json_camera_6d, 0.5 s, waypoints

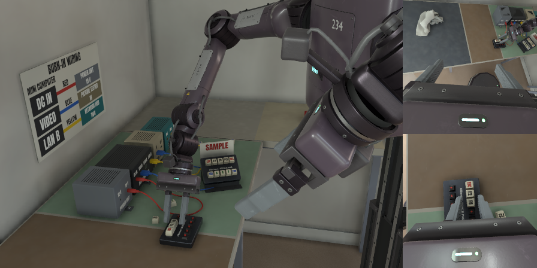R -72 229 1100, -11 98 -18, -97 -7 24, 32. L 79 47 479, -51 51 69, 48 -50 72, 110. Base. Camera 687, -3 -92 -40
{"right": {"position": [-0.072, 0.229, 1.100], "rotation": [-0.224, -0.198, -0.954, -0.968, -0.066, 0.241], "gripper": 0.032}, "left": {"position": [0.079, 0.047, 0.479], "rotation": [-0.717, -0.697, -0.005, 0.480, -0.500, 0.721], "gripper": 0.110}, "base": [0.000, 0.000, 0.000]}

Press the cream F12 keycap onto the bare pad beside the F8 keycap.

{"right": {"position": [-0.073, 0.216, 1.096], "rotation": [-0.235, -0.194, -0.953, -0.964, -0.079, 0.254], "gripper": 0.032}, "left": {"position": [0.079, 0.047, 0.479], "rotation": [-0.717, -0.697, -0.005, 0.480, -0.500, 0.721], "gripper": 0.110}, "base": [0.000, 0.000, 0.000]}
